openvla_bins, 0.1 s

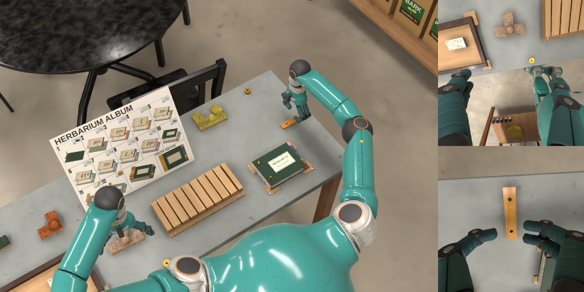R 277 -120 1958, 3 57 82, 54 69 -49, 38, tips 0 -30 130, 12 26 130, -12 26 130. L -265 264 1489, 2 56 83, 95 -27 16, 126, tips 0 75 145, 12 -74 147, -12 -74 147. Base. Camera 1620, -3 -55 -83

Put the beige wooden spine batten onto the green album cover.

129 129 131 128 128 128 73 128 128 128 128 128 128 128 128 128 128 128 128 128 128 128 255 128 128 128 128 128 128 128 128 128 128 128 128
